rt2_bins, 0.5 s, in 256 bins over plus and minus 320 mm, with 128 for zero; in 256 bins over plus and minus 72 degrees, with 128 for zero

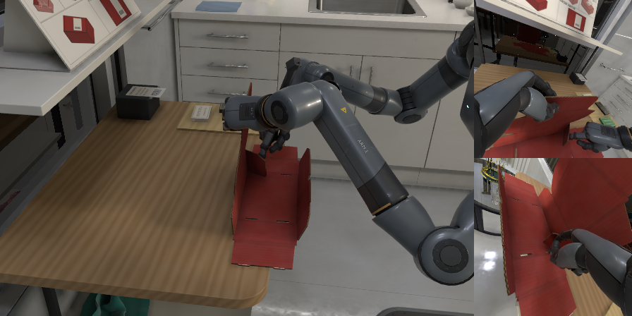R 561 -158 830, 1 -1 -100, 69 73 0, 0, tips 35 77 95, 30 110 120, 6 40 65, -13 37 59. L 623 33 1026, -2 -82 -57, -100 0 4, 0, tips 18 -44 121, 24 -57 124, 6 -59 124, -14 -60 121. Base. Camera 530 997 1487, 10 -85 -51, -99 -12 1

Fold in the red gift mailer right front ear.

0 122 102 122 139 119 146 255 128 128 128 128 128 128 128 128 128 128 128 128 128 128 128 128 128 128 255 128 128 128 128 128 128 128 128 128 128 128 128 128 128 128
